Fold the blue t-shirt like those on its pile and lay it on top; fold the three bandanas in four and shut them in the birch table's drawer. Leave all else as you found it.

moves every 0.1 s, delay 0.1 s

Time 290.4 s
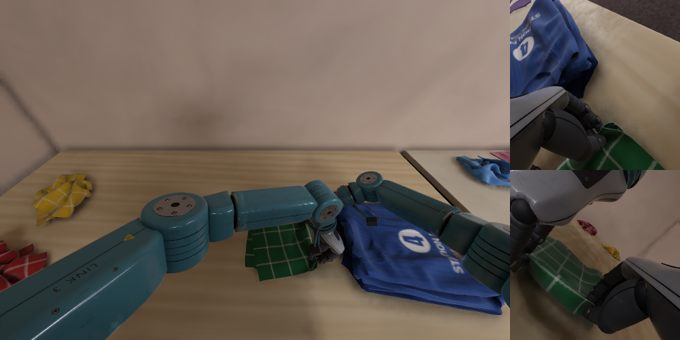C540 R542635341463593500407463500002t516541622i520558624m504559624e601576281 L542635311463593500407463500002t515458622i521442625m504441625e471568289 E500540

R502492501500500497500t499489502i501506501m500504501 L502492500500500497500t500512502i500496501m500497501
R501493500t500490501i500507501m500507501 L501493500499500497500t500510501i500493501m500493501
R500494500500500498500t500493500i500506500m500507500 L500494500499500497500t500508500i500492500m500492500
R500494500500500497500 L500494500500500498500i500493500m500493500
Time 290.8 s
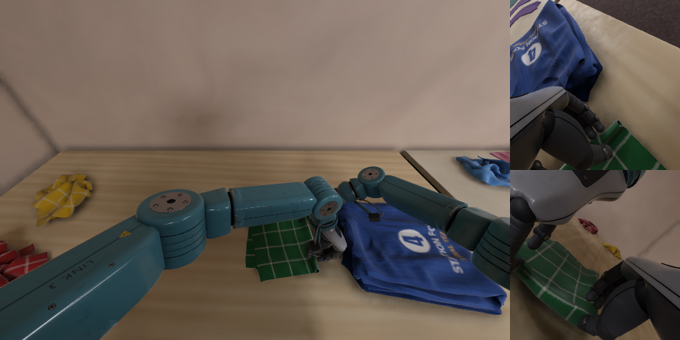C540 R542632341467594500406467500027t515525624i521568626m504568626e602573281 L543632311467594500406467500026t515474625i521433626m504433625e469567290 E500540

R500494500500500497500 L499494500500500498500
R500494500500500497500 L499494500500500497500
R500494500499500497500 L500494500500500497500
R499494500500500497500 L500494500500500497500
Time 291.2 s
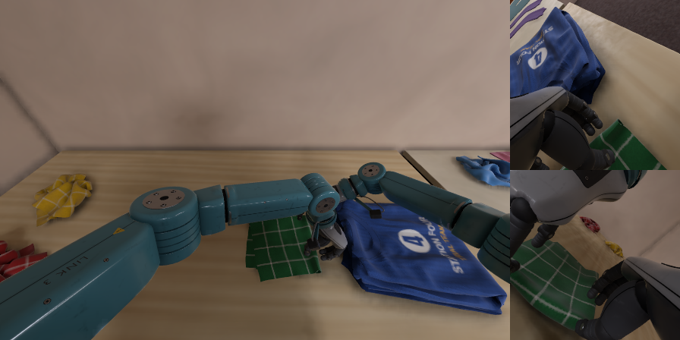C540 R542630341470596500404470500034t515523624i521571625m504572626e603570281 L542630311470595500405470500034t515478624i521429625m504429625e466567292 E500540

R499494500500500497500 L500494500500500497500
R500494500500500497500 L499494500500500497500
R500494500500500497500 L499494501500500497500
R500494500500500497500 L500494500500500497500
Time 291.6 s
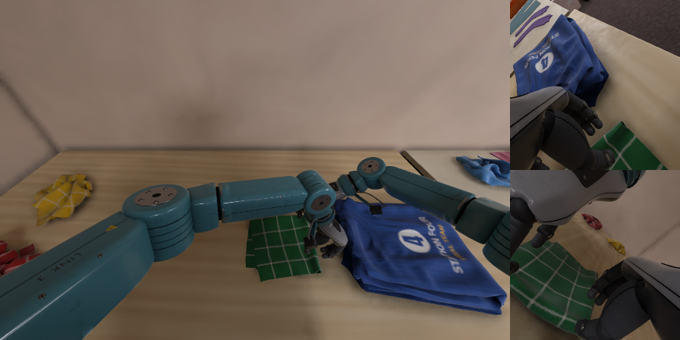C540 R542627341475597500403475500034t515523624i521571625m504572626e604568282 L542627311474597500403474500034t515478624i521429625m504429625e463566293 E500540

R499494500500500497500 L500495500500500497500
R499494500 L499495500500500497500
R500494500500500498500 L499494500500500497500
R500494500500500497500 L500494500500500497500
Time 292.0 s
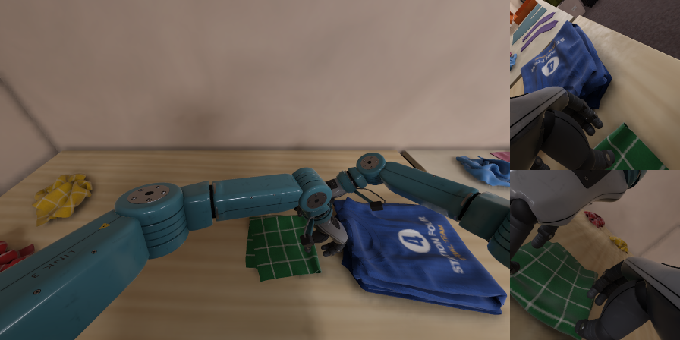C540 R542625341478598500402478500034t515523624i521571625m504572626e605566282 L542625311479598500402479500034t515478624i521429625m504429625e460566294 E500540

R500494500500500497500 L500494500500500498500
R499495500500500497500 L500496500500500498500
L500497500
L499498500499500499500
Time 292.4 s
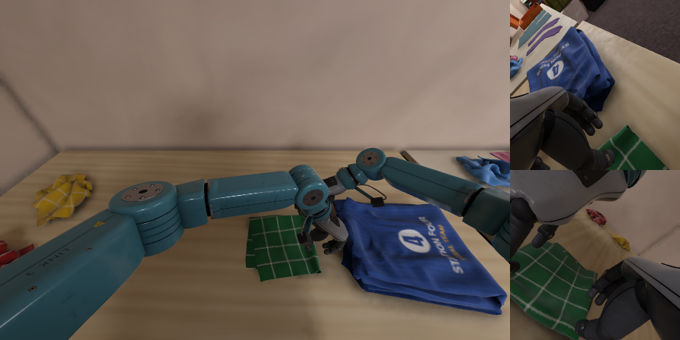C540 R542623341482598500402482500034t515523624i521571625m504572626e605564283 L542623311482598500402482500034t515478624i521429625m504429625e459566294 E500540

R500500500
L500500500
hold
hold
R503497498499503499500i500501500 L491498501501497499500i500499500
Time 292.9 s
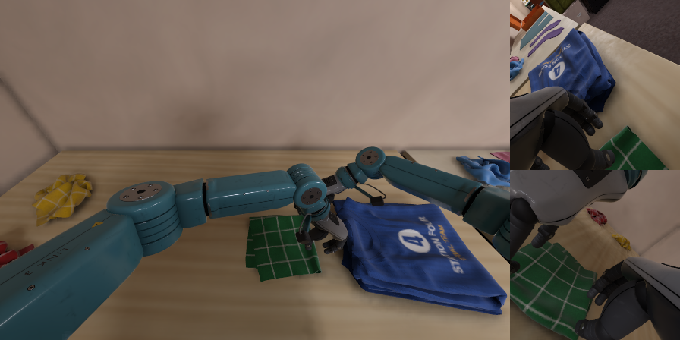C540 R542622341483598500402483500034t515523624i521571625m504572626e605564283 L542622311483598500402483500034t515478624i521429625m504429625e459566294 E500540

R505494496499507498500t500498500i500502500m500501500 L481495503501493498500t500501500i500498500m500499500
R508491493499512497500e519486489 L470491505501488497500e461496507
R511489491499515496500t500498500i500502500m500502500 L463488506501485497500t500502500m500498500e453494506
R512487491499516496500 L458488507501484496500i500499500e450496503
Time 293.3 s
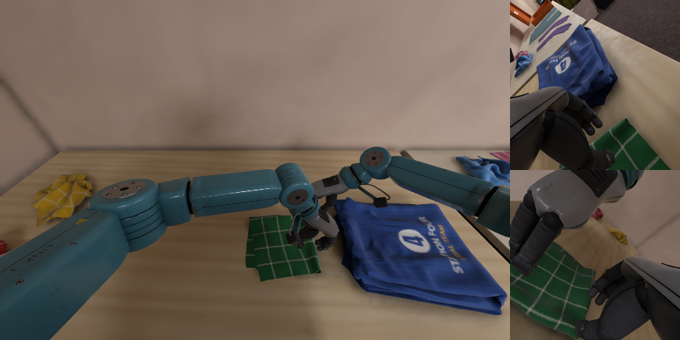C540 R545620339486599501402486513036t515521624i521573625m504573626e612559278 L533620313486599499402486487036t515478624i521427625m504428625e444565297 E500540

R511487490498517496500t500498500m500502500 L457488507501483496500t500502500i500498500m500498500
R511487490498517497500i500501500 L458488508501483496500
R512487490498516497500t500498500i500502500 L458487507501484497500t500502500m500498500
R512488491498516496500 L458488507501484497500i500499500
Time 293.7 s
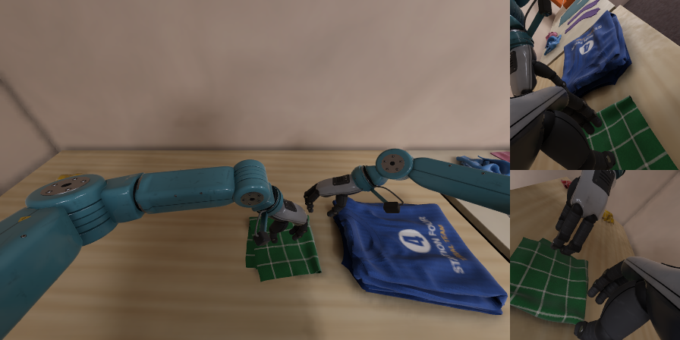C540 R550614335492600502407492536040t515519624i521574625m504575626e620552271 L516614316492600499407492464039t515480624i521425625m504426625e423564295 E500540

R512488491499517496500t500498500m500502500 L458488507501483496500t500502500i500499500m500498500
R511487491499517496500 L458488507501483496500i500499500
R512487490498517497500 L458488507501484497500
R515489490498517498500 L459490506501484498500e466493483
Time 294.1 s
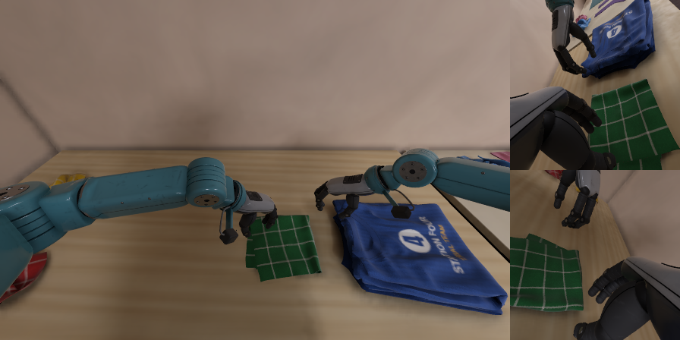C540 R555609331498600501418498557043t515518624i521575625m504576626e625547265 L498609318499600500418499442043t515482624i521424625m504424625e406564288 E500540

R519491490499517498500 L461492505500484499500e469492483
R521492489499517499500 L462494504500485500500
R522492488500517500500 L462495504500485500500
R523492489500517500500 L462495504500485500500
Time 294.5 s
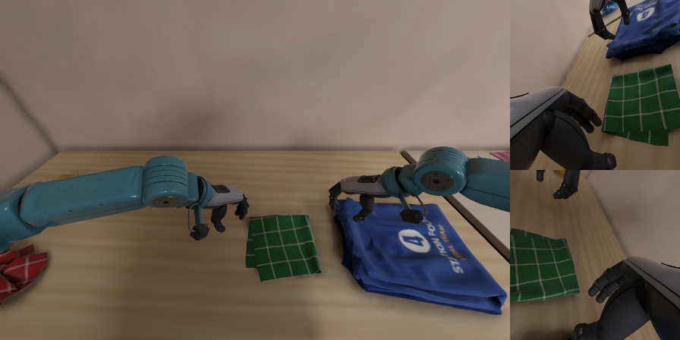C540 R563605327500600500435500576043t515518624i521575625m504577626e630545256 L482606321500600500433500425043t515482624i521424625m504424625e394561281 E500540

R523492489500517500500 L462494504500485501500
R522493489499517500500 L462494504499485501500
R522493488499517500500 L463494504500485500500
R523493488500517500500 L462495504500485500500
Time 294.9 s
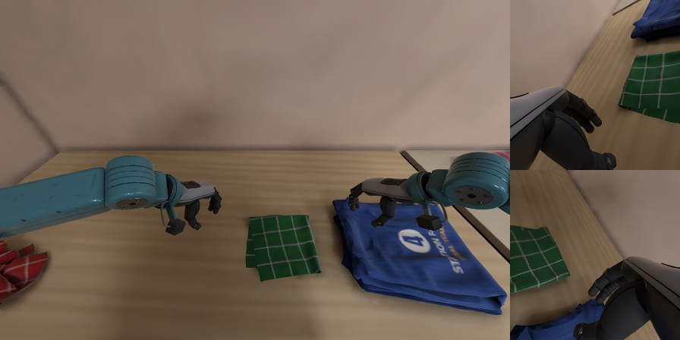C540 R574602321500600500459500591043t515518624i521575625m504577626e634545246 L464603322500600500454500411043t515482624i521424625m504424625e385559272 E500540

R523492489500517500500 L462495504500485500500
R523492489500517500500 L462494504500485501500e484489481
R522493489500516499500 L464495503500485501500
R518494491500513499500 L470496503500488500500
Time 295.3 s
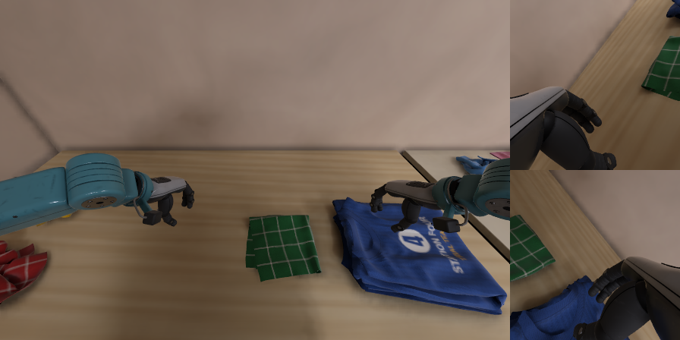C540 R583599317499600500479500598043t515518624i521575625m504577626e636545237 L450601324500600501472501404043t515482624i521424625m504424625e378555264 E500540

R513496494499510500500 L478497502499491500500
R507498497 L488498502
R502500499500502500500
hold
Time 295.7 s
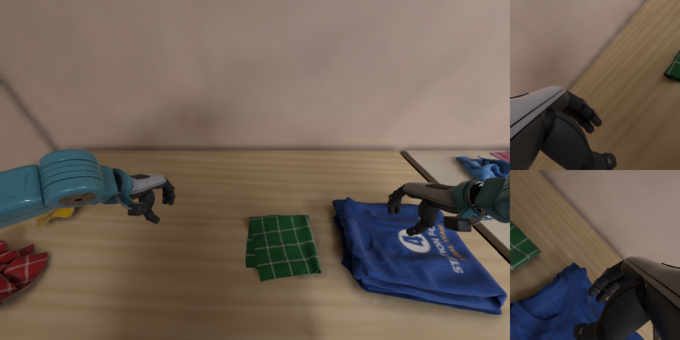C540 R587597315500600500491500600043t515518624i521576625m504577626e636545234 L442600325500600499482500402043t515482624i521424625m504424625e376554261 E500540

hold
hold
hold
B500501500
B499506503
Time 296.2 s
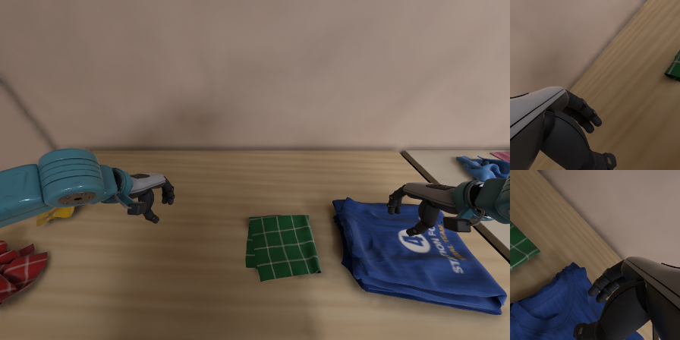C540 R587597315500600500492500600043t515518624i521575625m504577626e636545234 L442600325500600500482500402043t515482624i521424625m504424625e376554261 E500540

B498516509
B496527516
B495537523
B493546528
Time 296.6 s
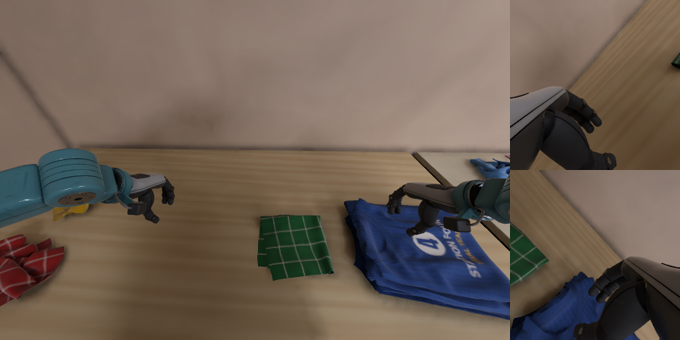C540 R587598315500600500491500600043t515518624i521576625m504577626e639545233 L442600325500600500482500402043t515482624i521424625m504424625e379554263 E500540

B492554532
R499499499 B491560535
B491564537
B490565539
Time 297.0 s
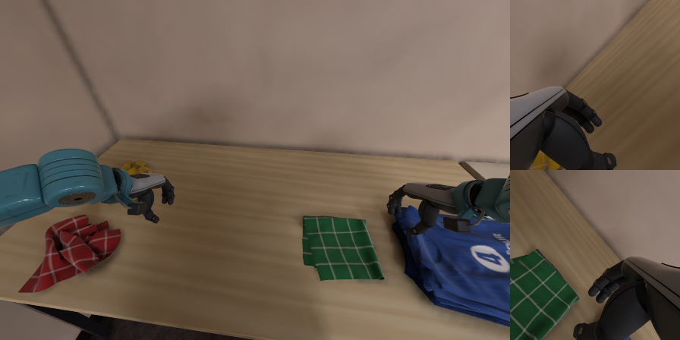C540 R587597315500600500491500600043t515518624i521576625m504577626e640545232 L442600325500600500482500402043t515482624i521424625m504424625e380554263 E500540

B490565539
B490563538
B491559535
B492553532
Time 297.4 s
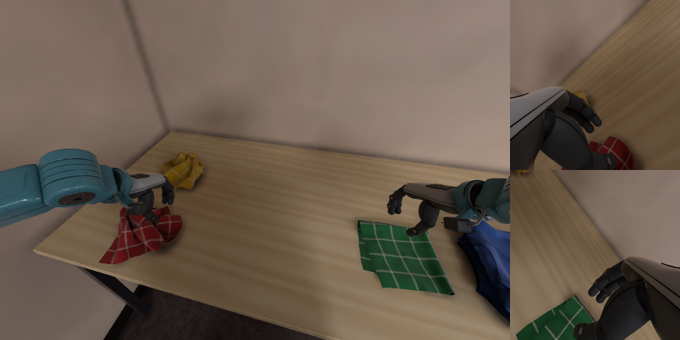C540 R587597315500600500491500600043t515518624i521576625m504577626e637545234 L442600325500600500482500402043t515482624i521424625m504424625e376554261 E500540

B494545527
B495536522
B497526516
B498516509
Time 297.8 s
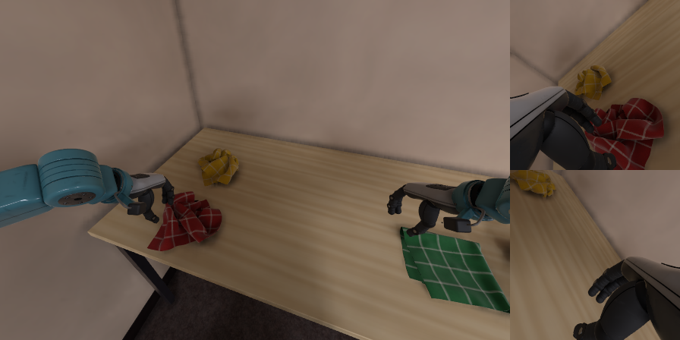C540 R587597315500600500492500600043t515518624i521576625m504577626e637545234 L442600325500600500482500402043t515482624i521424625m504424625e376554261 E500540

hold
hold
hold
hold
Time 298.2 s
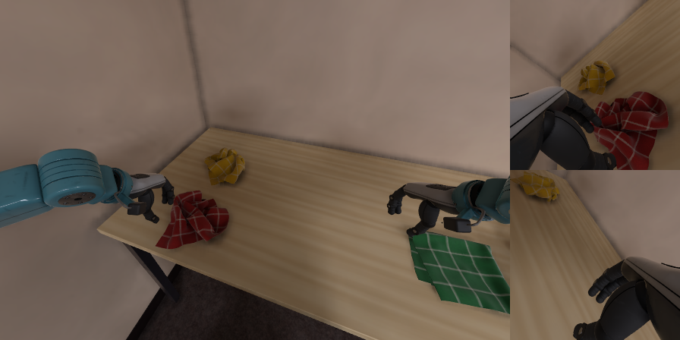C540 R587597315500600500491500600043t515518624i521575625m504577626e636545234 L442600325500600500482500402043t515482624i521424625m504424625e375554261 E500540

hold
hold
hold
L498504500500503500500
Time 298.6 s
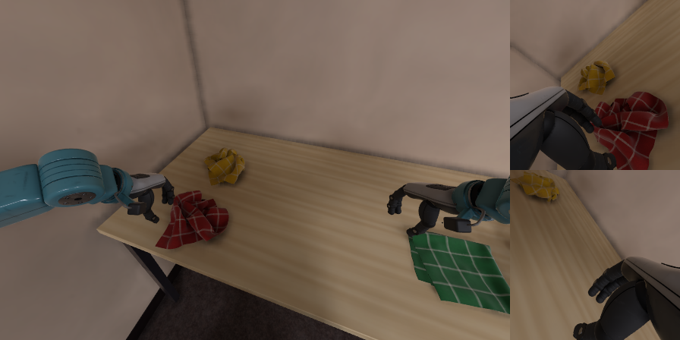C540 R587597315500600500491500600043t515518624i521576625m504577626e636545234 L442600325500600500482500402043t515482624i521424625m504424625e376554261 E500540

L496509501501507500500m500501500
L494516501501512500500
L492520501500516500500t500499500i500501500
L492522501500517499500
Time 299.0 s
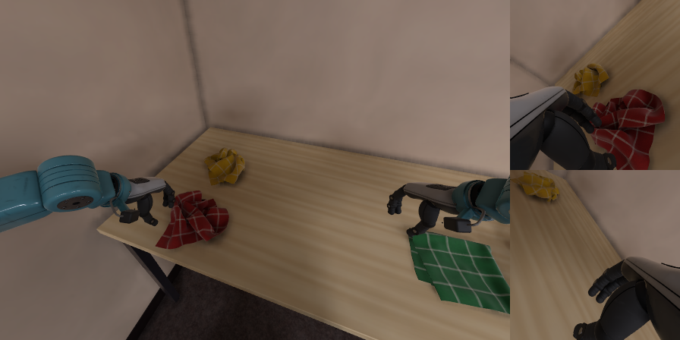C540 R587597315500600500491500600043t515518624i521576625m504577626e636545234 L439607325500600500464500407042t515482624i521425625m504425625e374555257 E500540

L491522502501517499500t501500500
L491522502501517500500t501496500i500503500m500502500
L491523502501517500500t500499500i500501500m500501500
L492526502501517499500
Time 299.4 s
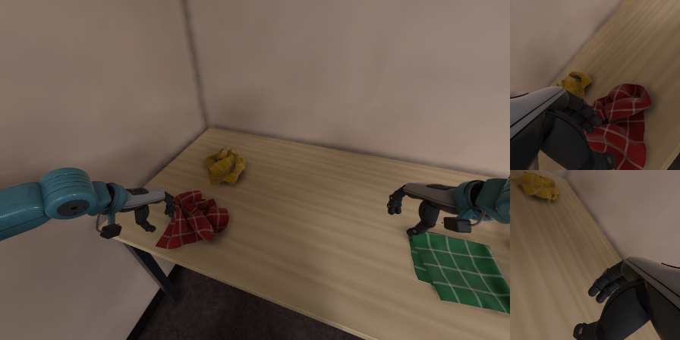C540 R587597315500600500491500600043t515518624i521575625m504577626e636545234 L436615326500600501444501417038t515480624i521427625m504426625e373557254 E500540

L492529502501516499500i500499500
L492531503501516500500
L493530503500516500500
L494525502500513500500
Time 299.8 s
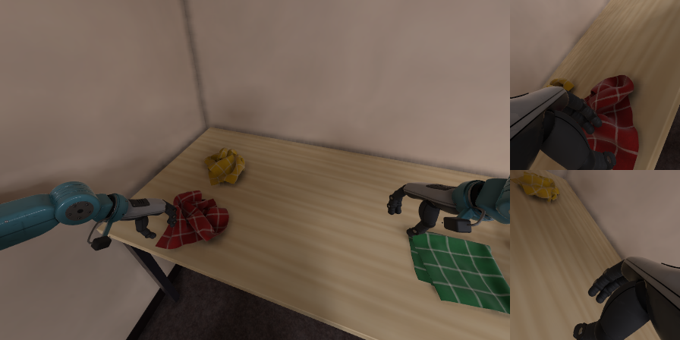C540 R587597315500600500491500600043t515518624i521576625m504577626e636545234 L433627327502600501427502432040t515480624i521426625m504426625e374560255 E500540

L496518501501510500500
L497509500
L499503500
hold
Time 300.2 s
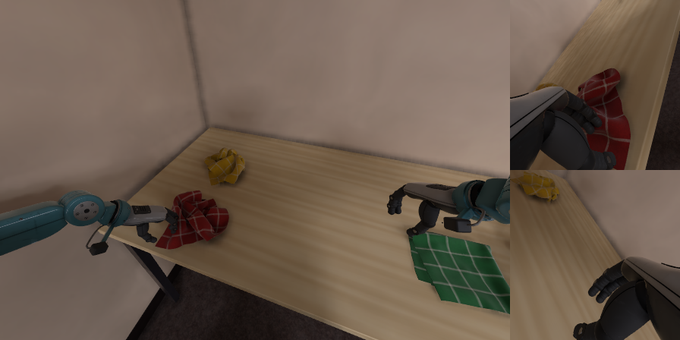C540 R587597315500600500491500600043t515518624i521576625m504577626e636545234 L432632327502600502421503439040t515480624i521426625m504426625e375562256 E500540

hold
L500502500
L500504500
L500507500
L500508500
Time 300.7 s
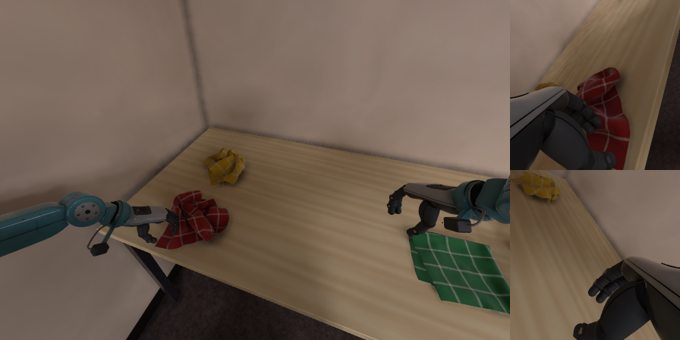C540 R587597315500600500491500600043t515518624i521576625m504577626e636545234 L432634327502600502421503439040t515480624i521426625m504426625e375563256 E500540

L500509500
L500509501
L500509501
L500508500
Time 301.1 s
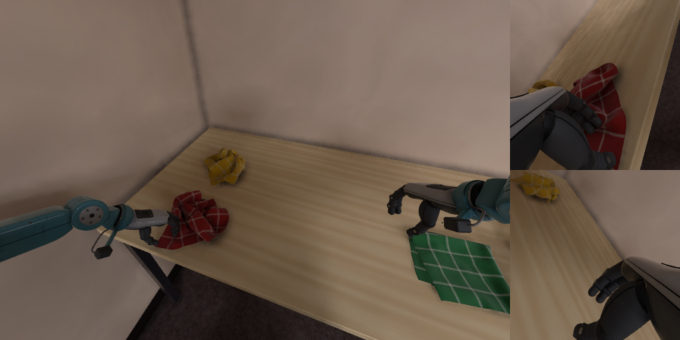C540 R587597315500600500491500600043t515518624i521576625m504577626e636545234 L432638327502600502421503439040t515480624i521426625m504426625e376565257 E500540

L499507500
L499505500
L500503500
hold
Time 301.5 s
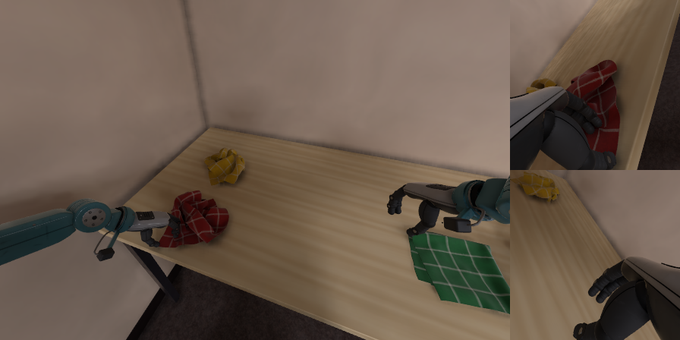C540 R587597315500600500491500600043t515518624i521576625m504577626e636545234 L432639328502600502421503439040t515481624i521426625m504426625e376565257 E500540

hold
Lt500498500i500502500m500501500
Lt500492499i500506499m500503499
Lt501486498i500509499m500505499
Lt501485497i499510498m500505499
Lt502482495i499512497m500507498
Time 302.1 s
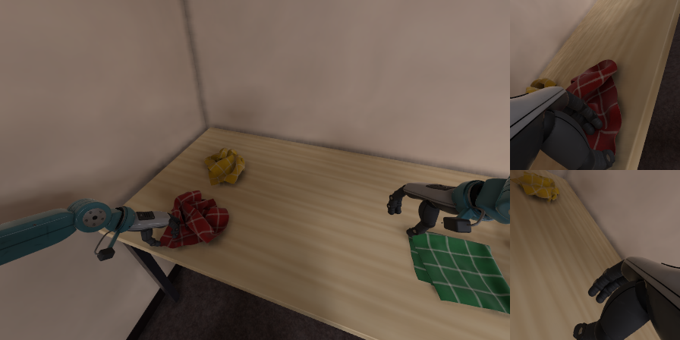C540 R587597315500600500491500600043t515518624i521576625m504577626e636545234 L432639328502600502421503439026t516472623i521432625m504430625e376565257 E500540

Lt501489497m500506499
Lt500496500i500504500
Lt499504502i500499501m500501501
Li500499501m500501501
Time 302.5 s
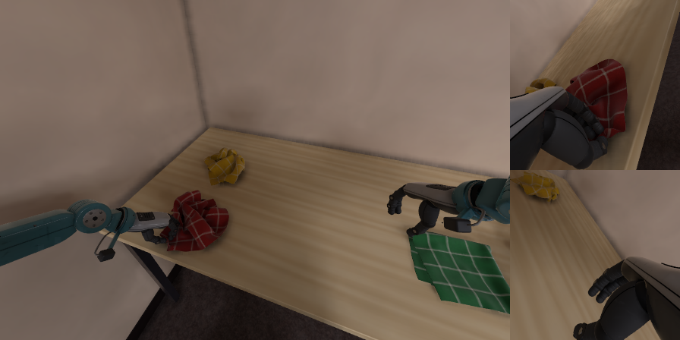C540 R587597315500600500491500600043t515518624i521576625m504577626e636545234 L432640328502600502421503439009t516462621i520441623m504436624e376565257 E500540

Lt499505502i500498501
Lt500501501i500500501m500502500
hold
Lt500494498i500504499m500503499
Lt501489497i500507498m500504499
Lt502483494i500511496m500506498
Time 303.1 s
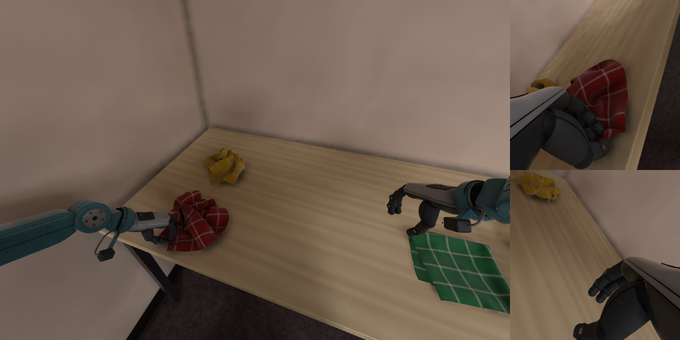C540 R587597315500600500491500600043t515518624i521576625m504577626e636545234 L432640328502600502421503439003t516460621i520443623m504440623e376565257 E500540

Lt502485494i500510496m501506498
Lt502486494i500511496m501505499
Lt501486494m500505499
Lt501485494i499512496m500506499
Lm500506498
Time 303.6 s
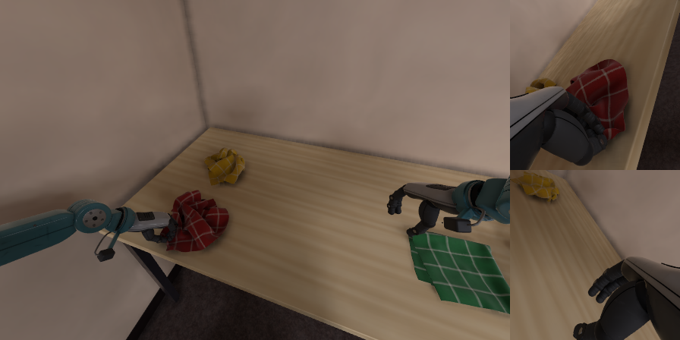C540 R587597315500600500491500600043t515518624i521576625m504577626e636545234 L432640328502600502421503439000t517457621i521445623m504443624e376565257 E500540

Lt501484493i499513495m500506498
Lt502483493i499514495m500507498
hold
Lt502482492m501507497
Lt502481492i500515494m501507497
hold
hold
Lt502480491m500508496
Li500515493
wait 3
L501494501e500494503
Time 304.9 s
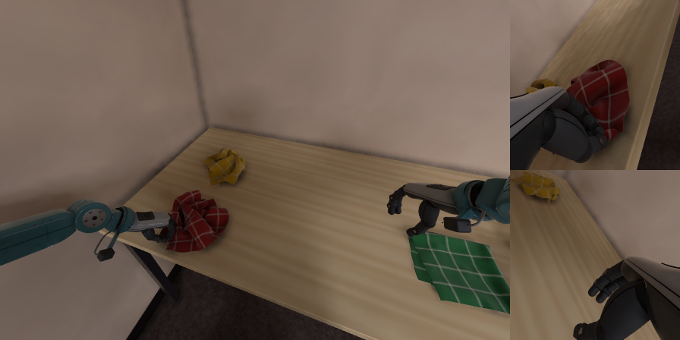C540 R587597315500600500491500600043t515518624i521576625m504577626e636545234 L432639328502600502421503439000t516457622i519446624m504445624e376565257 E500540

L503485502
L506472504
L507464505501498499500
L509460507502496498500
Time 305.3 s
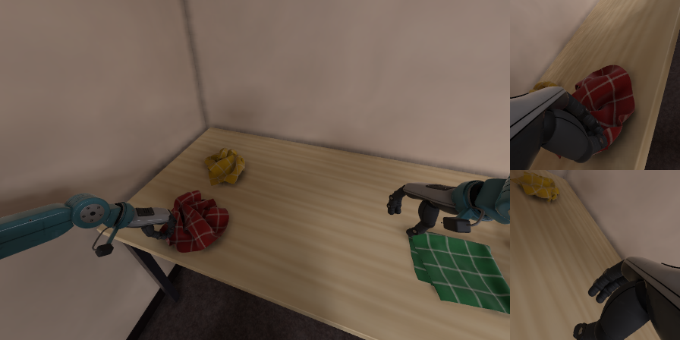C540 R587598315500600500491500600043t515518624i521576625m504577626e636545234 L434631329502600502421503439000t516457622i519446624m504445624e375561257 E500540

L509461508502494497500
L509461509503493497500
L509461509503493497500
L510460509503494496500
